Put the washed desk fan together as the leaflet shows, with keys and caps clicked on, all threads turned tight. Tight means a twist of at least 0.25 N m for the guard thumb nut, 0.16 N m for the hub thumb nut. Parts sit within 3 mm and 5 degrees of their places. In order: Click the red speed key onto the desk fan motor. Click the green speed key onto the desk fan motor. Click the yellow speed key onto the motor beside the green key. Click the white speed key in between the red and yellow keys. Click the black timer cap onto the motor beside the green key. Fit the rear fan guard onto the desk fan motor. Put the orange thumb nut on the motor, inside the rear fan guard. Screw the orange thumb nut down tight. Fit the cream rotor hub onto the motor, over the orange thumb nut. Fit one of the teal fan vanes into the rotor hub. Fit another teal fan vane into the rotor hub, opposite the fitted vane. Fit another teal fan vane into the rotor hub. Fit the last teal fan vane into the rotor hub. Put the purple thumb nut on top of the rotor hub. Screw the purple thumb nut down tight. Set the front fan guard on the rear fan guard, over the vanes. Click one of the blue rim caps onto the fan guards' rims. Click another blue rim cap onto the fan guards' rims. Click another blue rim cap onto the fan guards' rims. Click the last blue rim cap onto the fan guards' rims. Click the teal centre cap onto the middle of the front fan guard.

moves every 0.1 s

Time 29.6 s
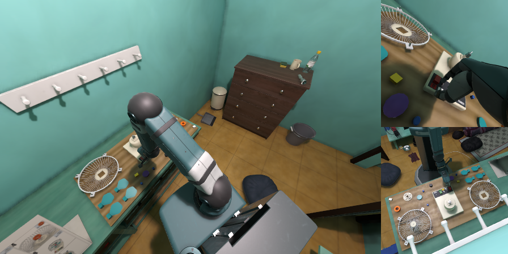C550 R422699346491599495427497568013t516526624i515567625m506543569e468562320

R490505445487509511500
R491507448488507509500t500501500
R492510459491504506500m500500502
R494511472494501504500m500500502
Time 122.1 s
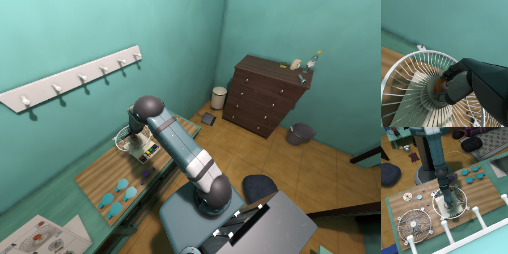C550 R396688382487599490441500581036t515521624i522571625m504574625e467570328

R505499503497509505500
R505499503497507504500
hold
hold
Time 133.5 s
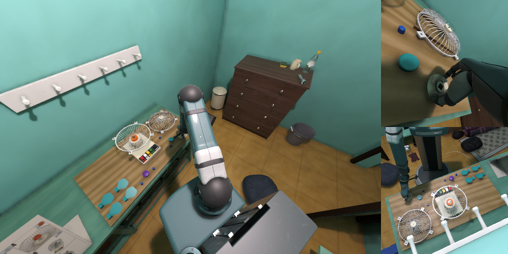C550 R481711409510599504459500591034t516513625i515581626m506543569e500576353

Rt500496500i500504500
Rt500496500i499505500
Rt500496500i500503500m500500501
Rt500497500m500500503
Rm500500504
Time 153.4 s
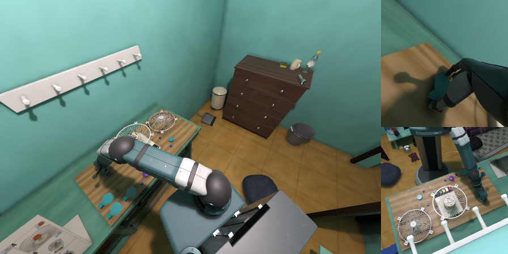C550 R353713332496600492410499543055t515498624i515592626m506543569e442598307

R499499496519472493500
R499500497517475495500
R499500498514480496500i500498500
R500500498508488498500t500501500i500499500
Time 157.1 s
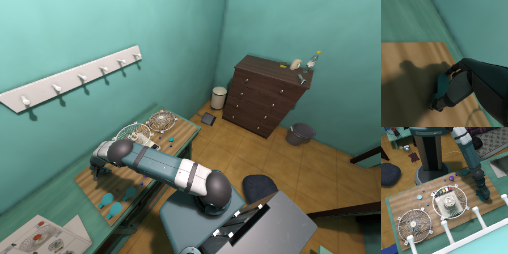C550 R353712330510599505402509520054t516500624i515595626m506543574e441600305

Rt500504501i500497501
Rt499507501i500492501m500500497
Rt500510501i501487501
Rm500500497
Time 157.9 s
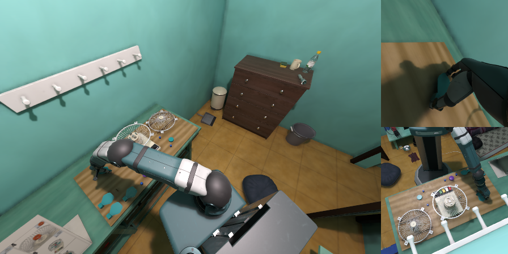C550 R353712330510599505402509520052t516502625i515594626m506543568e441600305

R501499500
R501491500t500510501m500500497
R501481501
R502468503
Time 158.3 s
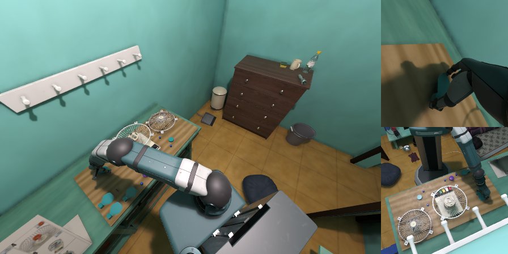C550 R353709330510599505402508520052t516502625i515594626m506543565e442597305

R504457508500502500500m500501498
R509449518500504501500
R515447528500506501500
R521452538500508501500
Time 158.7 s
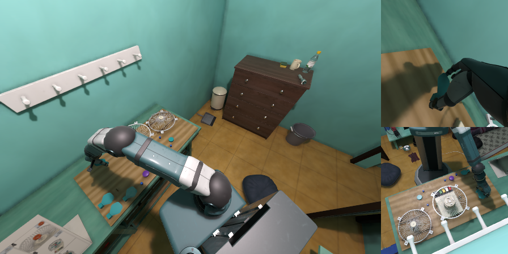C550 R357689336508600504403507525052t516502625i515594626m506544563e447581307

R525460546500509500500
R527470551500510500500
R529476555500511501500
R531483558500511501500
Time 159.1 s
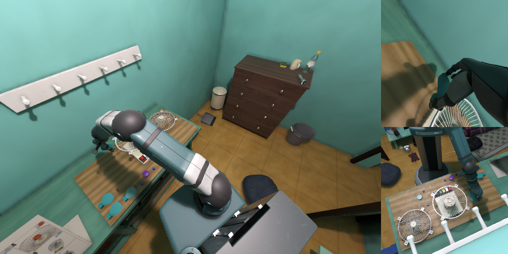C550 R366676354508600503407506537052t516502625i515594626m506544563e456571314

R532489559500511501500
R532495560500511501500
R531499557500511501500
R526505546500509500500
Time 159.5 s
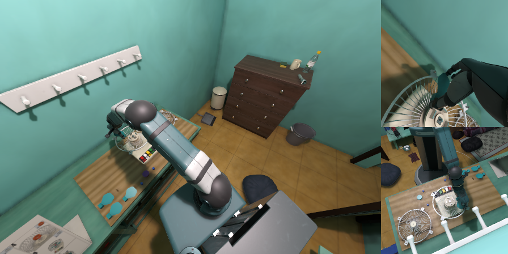C550 R380672380507600502416505553052t516502625i515594626m506544563e462571323

R518508534501506500500
R510507518
hold
hold
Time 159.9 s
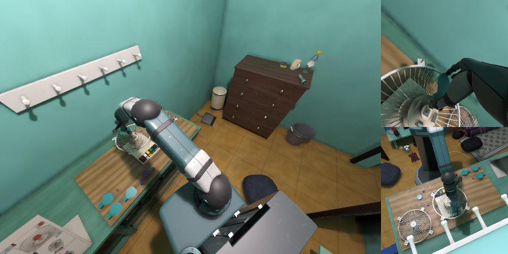C550 R384675389506600502418504558052t516502625i515594626m506544563e464573327

hold
R501504502499502501500
R501507502499503501500
R501508502499502501500
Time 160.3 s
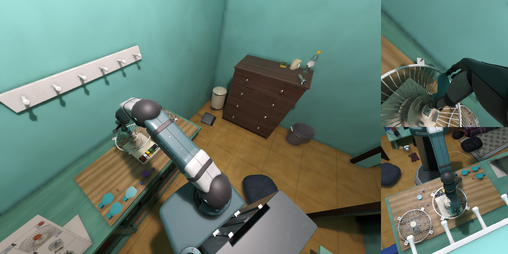C550 R384676390506600501420504559052t516502625i515594626m506544563e464574328

R501507501
hold
R500501500
hold
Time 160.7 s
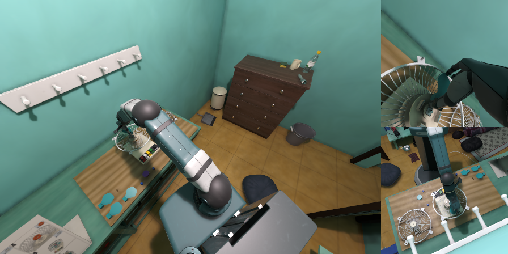C550 R385678390505600501420504560052t516502625i515594626m506544563e463575328

hold
R500504500
R500507500t499507500i500492501
Rt500502500i500497500
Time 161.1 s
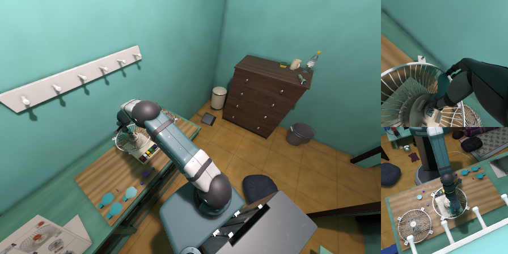C550 R384680390505600501420504560052t516502625i515594626m506544563e463576329

R499502501t500499500i500501500
Rt500497500i500504500
R500499500t500497500
R500495500
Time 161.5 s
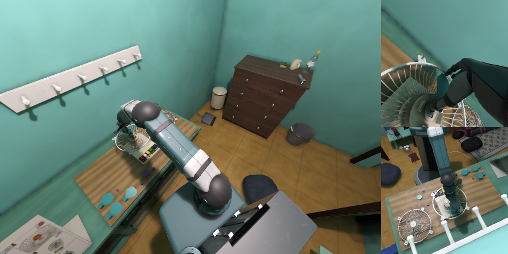C550 R384680390505600501420504560058t515498624i515597626m506544563e463576329

R500491500t500498500m500500502
R500489500t500498500m500499506
R500490500i500501500m500500506
R500494500t500499500m500500506
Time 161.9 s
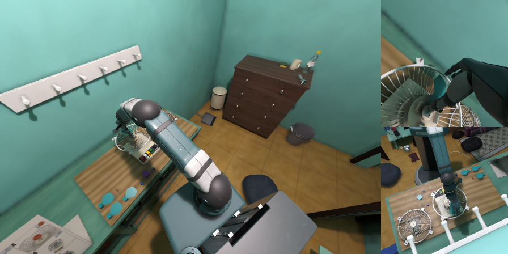C550 R384676390505600501420504560060t515496624i515598626m506544568e464574328

Rt500499500m500500505
Rm500500504
Rm500500503
R500499499t500506500i500495500
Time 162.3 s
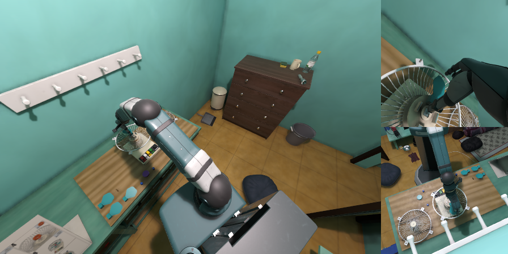C550 R384676390505600501420504560062t515495624i515599626m506544573e464574328

R499495490t500512500i500489500
R498491479499499501500t500512500i500489500
R496493463499499503500t500511500i500490500
R494500449498499504500t500511500i500490500
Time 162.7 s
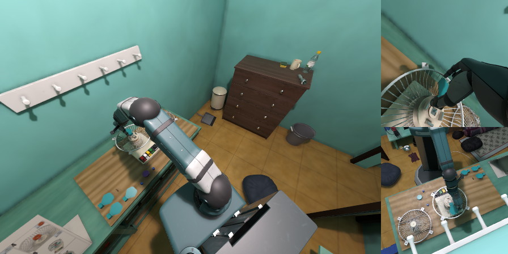C550 R383673382503600500419503559043t515507625i515587626m506544574e464569324

R494506442497499504500t500511500i500490500
R493509440496499504500t500510500i500490500
R493511440495499505500t500502500i500498500
R493512440495500505500t500506499i501493499m500500498
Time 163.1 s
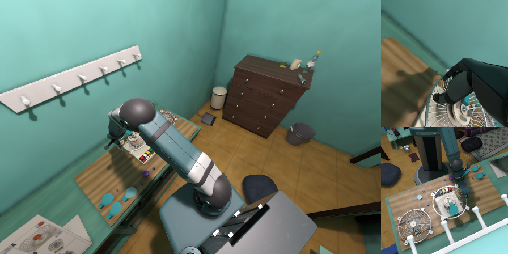C550 R381677357497600495418500558027t515518625i515576626m506544574e463563314

R493513440494500505500t500502500i500497500m500500501
R493515440494500505500i500494499m499500500
R493516440494499505500t500499500i499500500m500500501
R494517441494499505500t499500500i500501500
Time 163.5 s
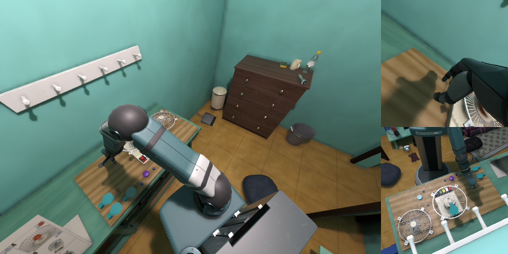C550 R378683333489599487418499558023t515520624i515572625m506544574e459562305

R494518441493499505500
R493519441493499505500t500501500
R493521441493498504500
R493522442494497504500
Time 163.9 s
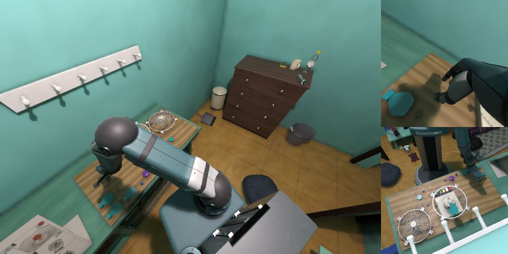C550 R376690309483596477417499556023t515520624i515573625m506544574e454565297

R493524444494496503500
R494525448495496502500
R496524460496497502500
R497520473497498502500
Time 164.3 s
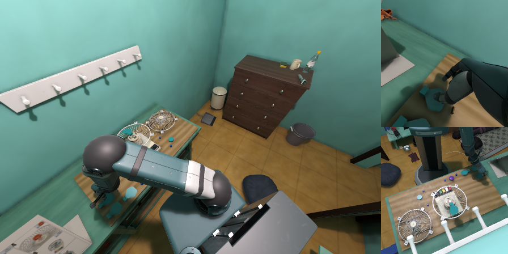C550 R374701288482594470415500552023t515520624i515573625m506544574e447573288

R499512486
hold
R500500499
hold
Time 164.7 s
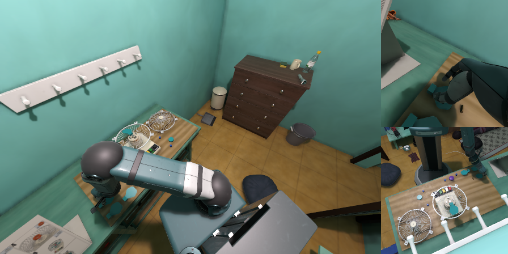C550 R373704284481593468414500551023t515520624i515573625m506544574e446576286

R499501499
R497507495500498500500
R494513490501497499500
R494515490
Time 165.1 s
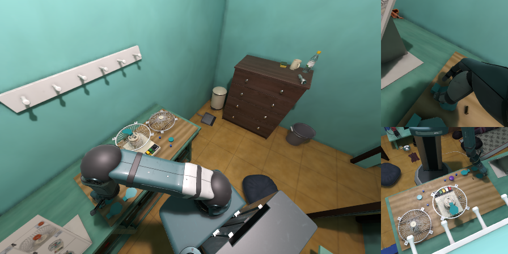C550 R372707282482593468413500549023t515520624i515573625m506544574e444578285

R495514492500498500500
R497513495
R498511497
R499507498
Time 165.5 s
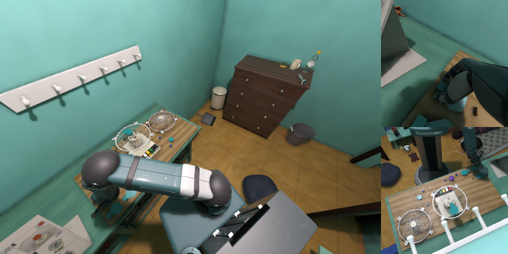C550 R371712280483593468412500548023t515521624i515573625m506544574e442583284

hold
hold
Rt500505500i500495500
hold
Rt500505500i500495500
